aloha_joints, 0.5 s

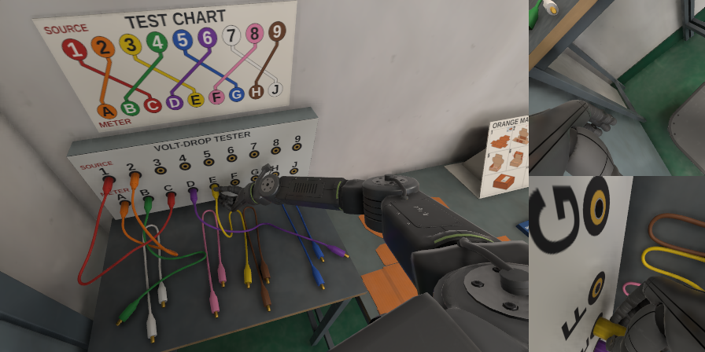R joints 50 36 -82 67 129 -14 112, 630 -122 974, 68 73 9, 4 8 -100, 12, tips 6 27 103, 13 51 104, 2 53 105, -8 36 47, -19 35 42. L joints -52 5 0 114 0 -46 0, 120 222 793, -34 7 -94, -94 4 34, 81, tips 13 10 103, 18 -89 104, 3 -90 105, -11 -90 102, -24 -88 86. Torso joints 904. Base. Head -26 47. Camera 117 -36 1575, 62 -30 -73, -43 -90 0
[-0.905, 0.083, -0.001, 1.997, 0.002, -0.794, 0.006, 1.00, 0.013, 0.010, 0.103, 0.018, -0.089, 0.104, 0.003, -0.090, 0.105, -0.011, -0.090, 0.102, -0.024, -0.088, 0.086, 0.872, 0.633, -1.427, 1.163, 2.249, -0.237, 1.947, 0.15, 0.006, 0.027, 0.103, 0.013, 0.051, 0.104, 0.002, 0.053, 0.105, -0.008, 0.036, 0.047, -0.019, 0.035, 0.042, 0.904, 0.000, 0.000, 0.000, -0.449, 0.820]

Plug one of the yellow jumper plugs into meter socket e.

[-0.906, 0.084, -0.001, 1.997, 0.004, -0.792, 0.006, 1.00, 0.013, 0.010, 0.103, 0.018, -0.089, 0.104, 0.003, -0.090, 0.105, -0.011, -0.090, 0.102, -0.024, -0.088, 0.086, 0.892, 0.669, -1.492, 1.248, 2.229, -0.162, 2.004, 0.01, 0.017, 0.064, 0.083, 0.016, 0.033, 0.097, 0.004, 0.034, 0.095, -0.008, 0.035, 0.047, -0.019, 0.035, 0.042, 0.904, 0.001, 0.000, 0.000, -0.448, 0.820]
